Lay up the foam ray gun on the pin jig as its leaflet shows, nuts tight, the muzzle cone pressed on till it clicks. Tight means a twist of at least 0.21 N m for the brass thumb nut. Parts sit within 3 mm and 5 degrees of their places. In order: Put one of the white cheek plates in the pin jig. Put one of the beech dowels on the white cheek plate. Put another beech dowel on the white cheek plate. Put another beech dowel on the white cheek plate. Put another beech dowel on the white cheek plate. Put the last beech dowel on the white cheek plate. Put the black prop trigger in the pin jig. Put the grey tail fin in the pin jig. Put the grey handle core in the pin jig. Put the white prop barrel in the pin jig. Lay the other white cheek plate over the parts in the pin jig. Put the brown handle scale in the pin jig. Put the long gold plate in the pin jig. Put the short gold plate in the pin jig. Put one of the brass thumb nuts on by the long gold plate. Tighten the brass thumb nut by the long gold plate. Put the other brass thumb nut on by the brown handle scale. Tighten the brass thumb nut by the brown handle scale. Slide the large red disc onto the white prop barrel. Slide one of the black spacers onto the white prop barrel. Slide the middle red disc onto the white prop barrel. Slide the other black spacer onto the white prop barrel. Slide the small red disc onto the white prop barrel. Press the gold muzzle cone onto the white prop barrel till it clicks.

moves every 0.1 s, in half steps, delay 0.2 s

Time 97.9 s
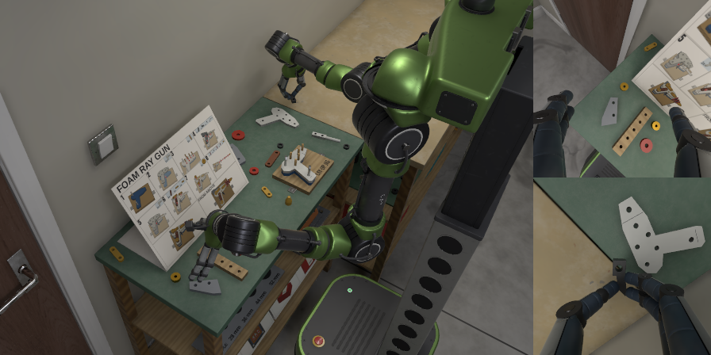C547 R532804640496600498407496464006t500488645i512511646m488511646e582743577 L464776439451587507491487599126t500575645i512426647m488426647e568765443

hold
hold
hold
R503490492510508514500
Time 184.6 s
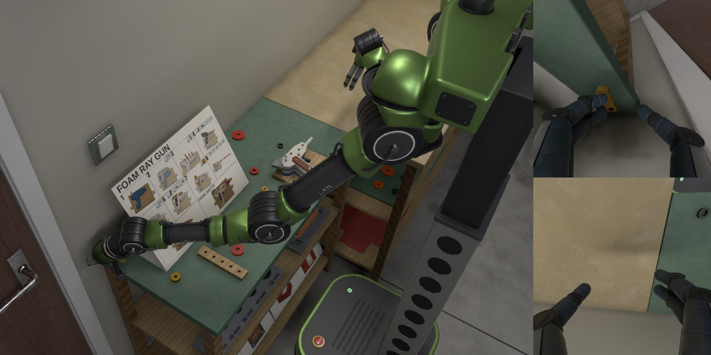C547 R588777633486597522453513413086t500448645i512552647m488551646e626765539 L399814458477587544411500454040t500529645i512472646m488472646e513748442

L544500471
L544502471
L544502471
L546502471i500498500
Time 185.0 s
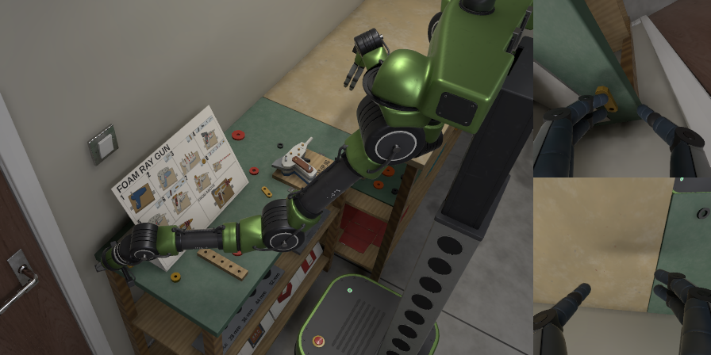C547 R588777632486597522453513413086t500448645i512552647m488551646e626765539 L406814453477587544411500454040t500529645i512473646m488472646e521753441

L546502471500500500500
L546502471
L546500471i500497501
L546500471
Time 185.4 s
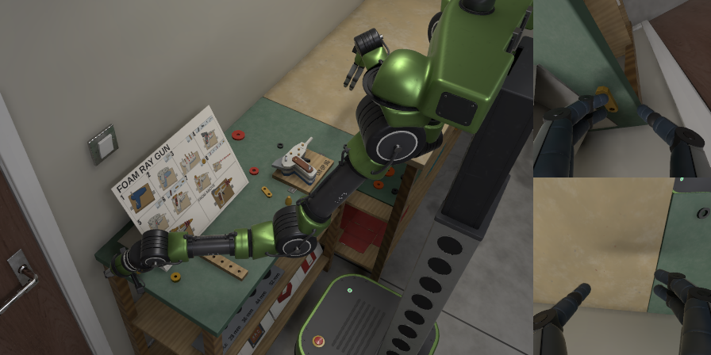C547 R588777633486597522453513413086t500448645i512552647m488551646e626765539 L413814448477587544411500454040t500529645i512473646m488472646e529757440

L546500471
L544502471i500498501
L541502473
L530502479
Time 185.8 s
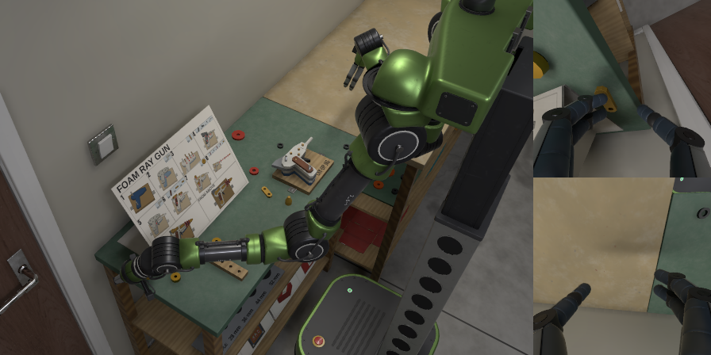C547 R588777633486597522453513413086t500448645i512552647m488551646e626765539 L421814444477587544411500454040t500529645i512472647m488472646e536759439

L518500489
L509492495
L504482499
L502468498i500499500
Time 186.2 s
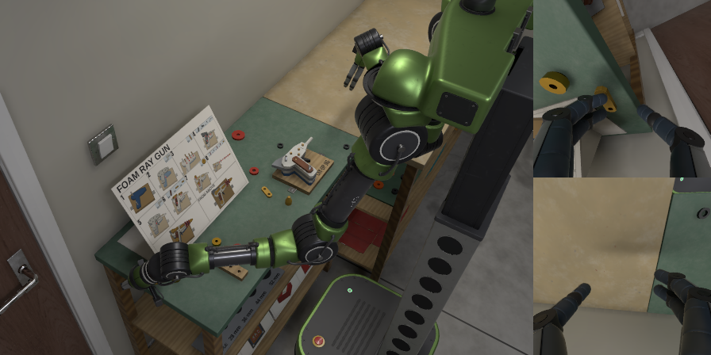C547 R588777633486597522453513413086t500448645i512552647m488551646e626765539 L425814441477587544411500454040t500529645i512471647m488472646e539760438

L502460500i500501499
L502468500
L502482500
hold
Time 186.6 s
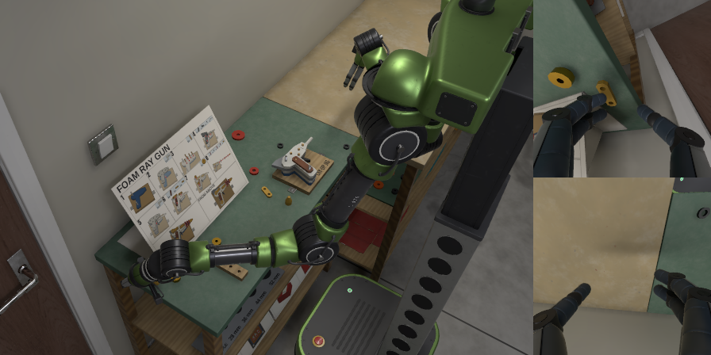C547 R588777632486597522453513413086t500448645i512552647m488551646e626765539 L425810440477587544411500454041t500529645i512471647m488472646e539761438

hold
hold
hold
L504486501513488498500t500505500i500495500m500495500
L506478501527476495500t500513500i500487500m500487500
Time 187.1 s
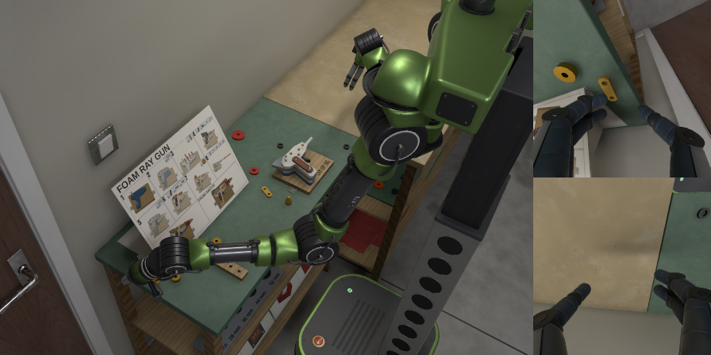C547 R588777632486597522453513413086t500448645i512552647m488551646e626765539 L425808440477587544411500454040t500529645i512472646m488472646e539761438

L509478506548456492500
L513484508565440487500
L515490509574428484500
L512492502578424483500
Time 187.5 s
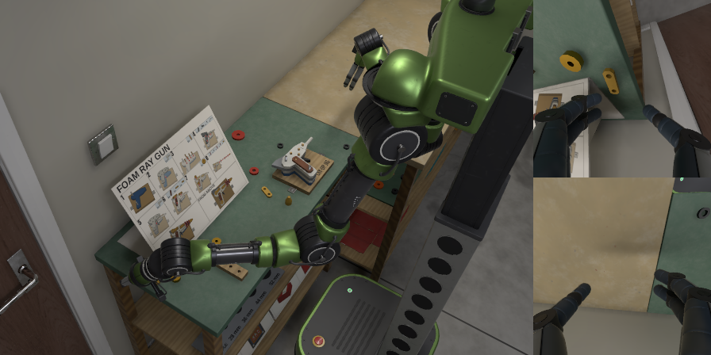C547 R588777633486597522453513413086t500448645i512552647m488551646e626765539 L426805441471578555421512441062t500540645i512461646m488461646e542761438

L507494497578422481500
L501496492578422481500
L496496485578422481500
L493498481577420479500
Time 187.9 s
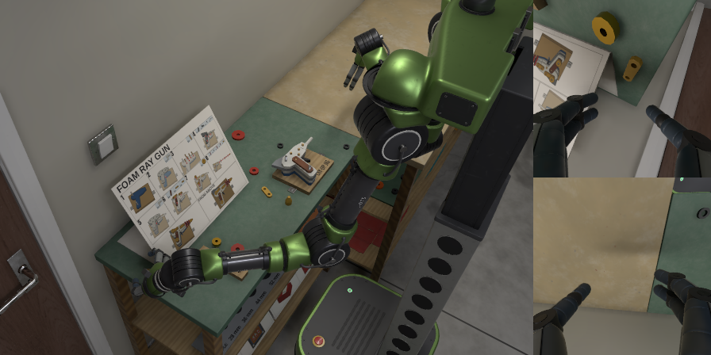C547 R588777632486597522453513413086t500448645i512552647m488551646e626765539 L427804442449553568455551427066t500542645i512459646m488459646e548763438

L490498476577420479500
L486500473577418479500
L485500469575418479500
L481500468575418479500
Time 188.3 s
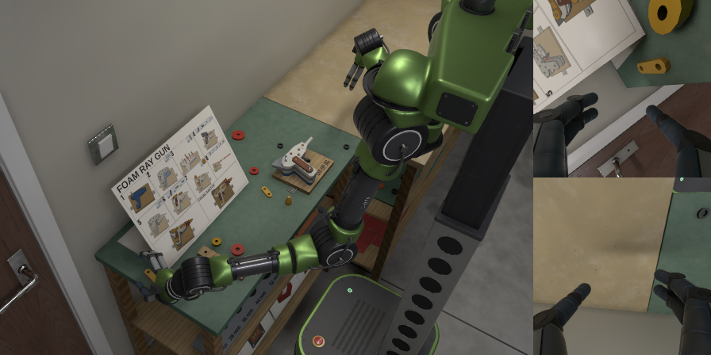C547 R588777632486597522453513413086t500448645i512552647m488551646e626765539 L425803439424531557495584446066t500542645i512459646m488459646e552764439

L480500466573418476500
L478502466573418476500
L477502468573418476500
L479504470573416476500
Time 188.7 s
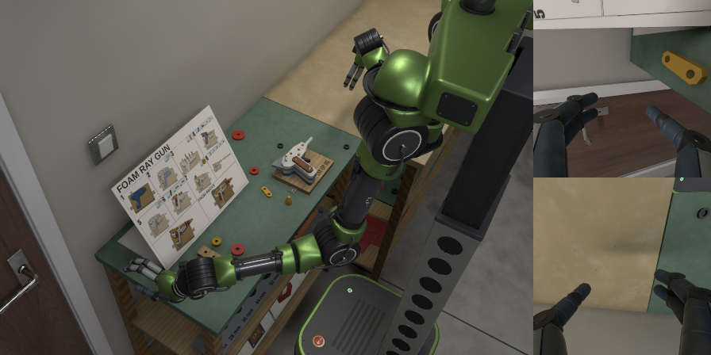C547 R588777633486597522453513413086t500448645i512552647m488551646e626765539 L421803433407524526523597493066t500542645i512459646m488459646e552764440

L482504477572416474500
L485504479572418472500
L488504488572418472500
L493506495572418470500
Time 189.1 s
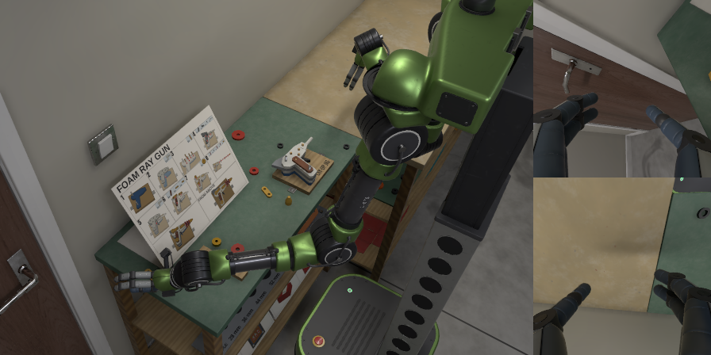C547 R588777633486597522453513413086t500448645i512552647m488551646e626765539 L417804427406534491526585546066t500542645i512459646m488459646e548763440

L499506506571418468500
L505506515571418466500
L513508529569418463500
L521510540568420459500
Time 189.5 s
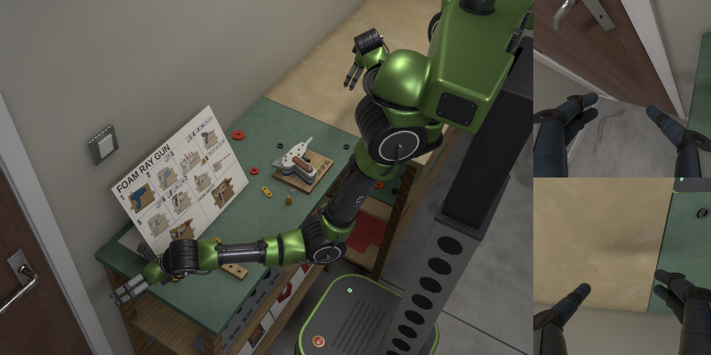C547 R588777633486597522453513413086t500448645i512552647m488551646e626765539 L416806426425558469506553585066t500542645i512459646m488459646e541761440

L529510554568420457500
L538510563567422455500
L543508570563426454500
L543508568557430453500
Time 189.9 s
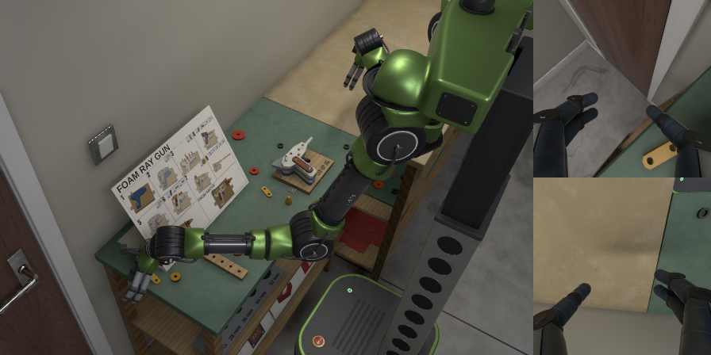C547 R588777633486597522453513413086t500448645i512552647m488551646e626765539 L420808433458586470471518594066t500542645i512459646m488459646e534759441

L536506559550438456500
L525504543539446460500
L516502523527464472500
L508500510
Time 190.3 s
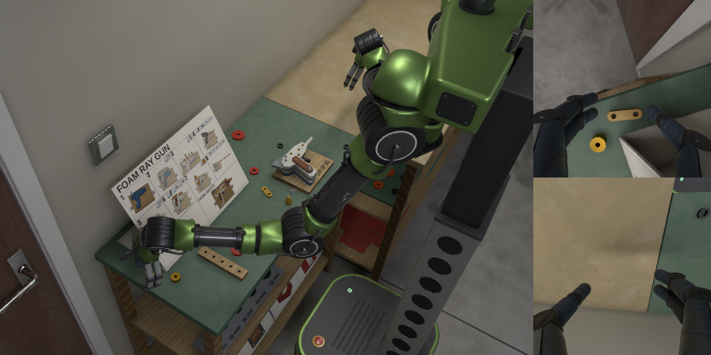C547 R588777633486597522453513413086t500448645i512552647m488551646e626765539 L427810445491599491438502578066t500542645i512459646m488459646e528757441

hold
hold
hold
L502516498
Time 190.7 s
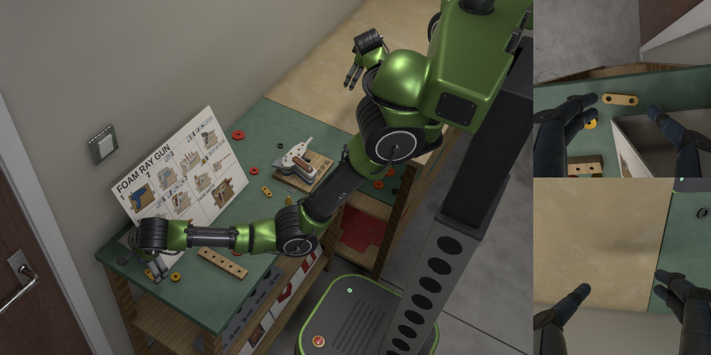C547 R588777632486597522453513413086t500448645i512552647m488551646e626765539 L429811447501600499429502570066t500542645i512459646m488459646e527756441

L502530498
L504536499
L502530498
L502518498
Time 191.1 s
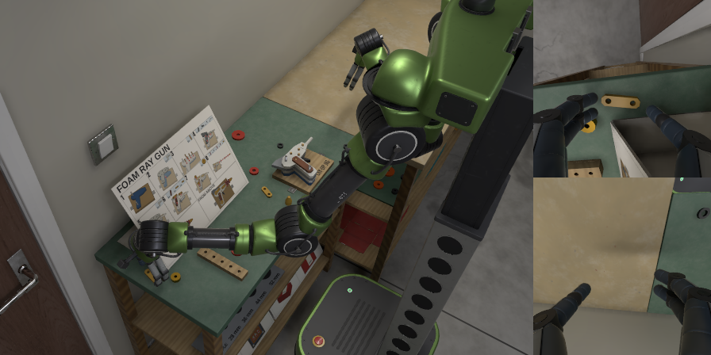C547 R588777632486597522453513413086t500448645i512552647m488551646e626765539 L429815447501600499429502570066t500542645i512459646m488459646e527756441

hold
hold
L504500501500498500500
hold
